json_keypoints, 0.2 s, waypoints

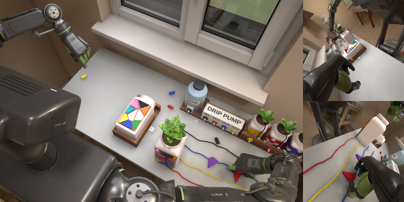R 378 -486 25, 0 0 -100, -15 99 0, 23, tips 17 21 107, 17 74 108, 6 44 74, -10 40 66, -21 39 59. L 443 300 225, 0 0 -100, 21 98 0, 22, tips 15 -21 124, 15 -73 126, 6 -44 74, -9 -40 66, -21 -39 59. Base. Camera -13 -287 1032, 45 24 -86, 46 -89 0
{"right": {"points": [378.3, -486.1, 144.7, 381.3, -507.3, 24.6, 375.0, -464.7, 24.7], "thumb": [16.8, 20.5, 106.6], "index": [17.0, 73.7, 107.6], "middle": [6.3, 43.5, 74.2], "ring": [-9.5, 39.8, 66.3], "little": [-21.0, 39.3, 59.2]}, "left": {"points": [442.9, 300.0, 344.7, 447.8, 321.1, 224.8, 439.1, 279.8, 224.6], "thumb": [15.5, -20.9, 124.5], "index": [15.2, -72.5, 125.6], "middle": [5.9, -43.7, 74.4], "ring": [-9.5, -39.9, 66.4], "little": [-21.4, -39.2, 59.3]}, "base": [0.0, 0.0, 0.000]}

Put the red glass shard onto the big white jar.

{"right": {"points": [377.9, -486.3, 143.4, 380.9, -507.6, 23.4, 374.6, -464.9, 23.4], "thumb": [16.7, 20.3, 106.6], "index": [17.0, 73.8, 107.5], "middle": [6.3, 43.6, 73.7], "ring": [-9.5, 39.9, 66.3], "little": [-20.8, 39.3, 59.2]}, "left": {"points": [443.0, 299.6, 344.6, 447.9, 320.9, 224.7, 439.0, 279.4, 224.5], "thumb": [15.4, -21.0, 124.5], "index": [15.0, -72.4, 125.5], "middle": [5.8, -43.8, 74.6], "ring": [-9.5, -40.0, 66.5], "little": [-21.3, -39.3, 59.4]}, "base": [0.1, 0.0, 0.000]}
